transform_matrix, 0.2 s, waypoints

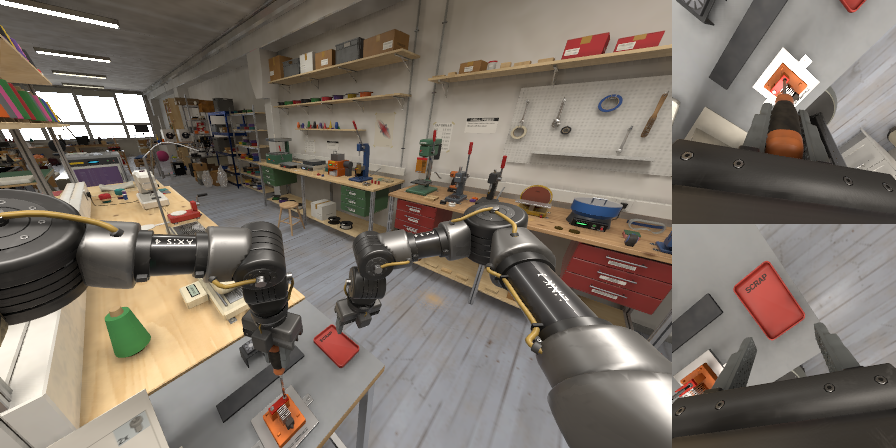R 560 -248 148, 31 0 -95, 1 -100 0, 69. L 490 -34 207, 0 0 -100, -63 -77 0, 29. Base. Camera 136 -33 672, 85 -33 -40, -36 -93 0
right matrix: 0.950 0.005 0.313 0.560 0.007 -1.000 -0.003 -0.248 0.313 0.005 -0.950 0.148; gripper: 0.069
left matrix: 0.773 -0.634 0.001 0.490 -0.634 -0.773 0.002 -0.034 0.000 -0.002 -1.000 0.207; gripper: 0.029
base: 0.000 0.000 0.000

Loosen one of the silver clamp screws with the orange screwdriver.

right matrix: 0.950 0.006 0.312 0.560 0.006 -1.000 -0.002 -0.249 0.312 0.004 -0.950 0.148
left matrix: 0.985 -0.171 0.000 0.488 -0.171 -0.985 0.002 -0.036 0.000 -0.002 -1.000 0.204; gripper: 0.000
